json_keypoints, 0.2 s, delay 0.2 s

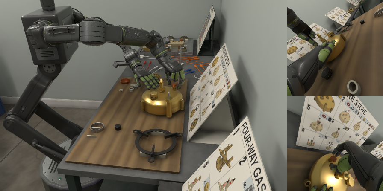R 616 -266 116, -1 -1 -100, 81 -58 0, 33, tips 15 23 124, 24 71 125, 6 71 125, -10 40 64, -22 40 56. L 474 -170 30, 18 -34 -93, -42 83 -38, 30, tips 55 -104 74, 26 -143 97, 4 -154 101, -18 -145 98, -40 -123 85. Base. Camera 492 -1297 601, -2 89 -46, 100 -1 -5
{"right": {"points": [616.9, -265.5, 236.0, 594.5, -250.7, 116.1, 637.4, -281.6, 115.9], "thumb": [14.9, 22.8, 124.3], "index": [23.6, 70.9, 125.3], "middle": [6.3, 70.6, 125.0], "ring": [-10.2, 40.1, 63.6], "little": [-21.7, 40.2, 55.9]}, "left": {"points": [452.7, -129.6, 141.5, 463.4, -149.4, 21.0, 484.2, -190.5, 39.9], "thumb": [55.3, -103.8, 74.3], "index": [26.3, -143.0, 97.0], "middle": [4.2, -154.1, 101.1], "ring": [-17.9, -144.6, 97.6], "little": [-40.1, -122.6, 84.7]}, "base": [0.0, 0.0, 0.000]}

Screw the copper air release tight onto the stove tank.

{"right": {"points": [617.6, -266.0, 235.4, 589.9, -269.2, 115.7, 642.5, -263.3, 115.1], "thumb": [14.8, 23.0, 124.3], "index": [23.7, 70.6, 125.4], "middle": [6.3, 70.7, 125.0], "ring": [-10.2, 40.0, 65.6], "little": [-21.8, 40.2, 57.6]}, "left": {"points": [455.2, -133.1, 128.3, 463.7, -151.2, 8.7, 478.9, -180.5, 19.3], "thumb": [55.0, -104.2, 74.4], "index": [27.5, -142.3, 97.9], "middle": [5.0, -129.0, 122.1], "ring": [-17.6, -140.5, 102.2], "little": [-40.1, -122.6, 84.6]}, "base": [0.0, -0.1, 0.000]}
